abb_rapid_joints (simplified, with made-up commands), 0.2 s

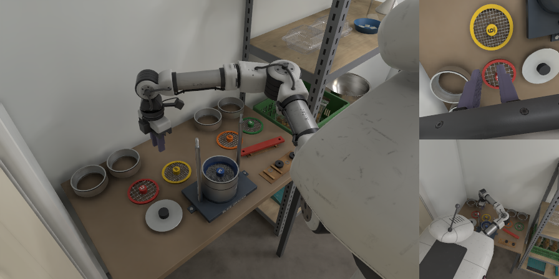R joints 36 100 -91 94 -78 88 -35, 765 109 152, -2 2 -100, -100 -5 2, 24. Torso joints 676. Base. Camera 120 394 809, 58 -44 -68, -62 -79 -2
MoveAbsJ [36.1,100.4,-91.2,94.0,-78.3,87.8,-35.1], v10, fine, tool0;
g_MoveTo 24.2;
Set_torso [675.9];
Set_base [0.0,0.0,0.0];

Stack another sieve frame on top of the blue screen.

MoveAbsJ [26.9,99.4,-92.2,81.9,-79.5,89.1,-46.7], v300, fine, tool0;
g_MoveTo 23.6;
